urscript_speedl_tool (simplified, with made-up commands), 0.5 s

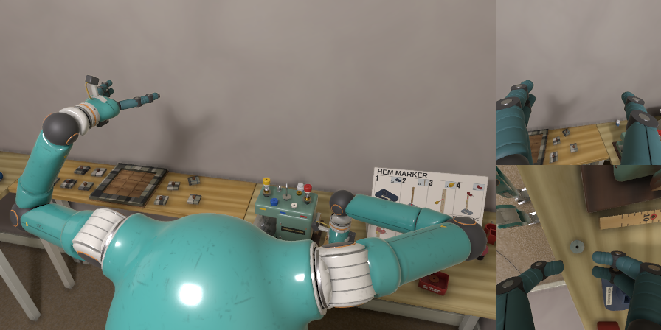R 236 932 772, 1 100 -1, 43 0 90, 37, tips 0 -28 129, 12 26 131, -12 26 131. L -327 418 924, 40 7 91, 91 2 -40, 126, tips 0 75 145, 12 -74 147, -12 -74 147. Base. Camera 985, -2 59 81, 100 4 0

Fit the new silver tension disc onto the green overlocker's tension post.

right: speedl(in_tool([0.006, -0.002, 0.035, 0.00, 0.00, 0.04]), a=5)
right: rq_move(180)
right: set_thumb([0.000, 0.000, 0.000])
right: set_index([0.000, 0.000, 0.000])
right: set_middle([0.000, 0.000, 0.000])
left: speedl(in_tool([0.000, 0.000, 0.000, 0.00, 0.00, 0.00]), a=5)
left: rq_move(0)
left: set_thumb([0.000, 0.000, 0.000])
left: set_index([0.000, 0.000, 0.000])
left: set_middle([0.000, 0.000, 0.000])
set_base([0.000, 0.000, 0.000])
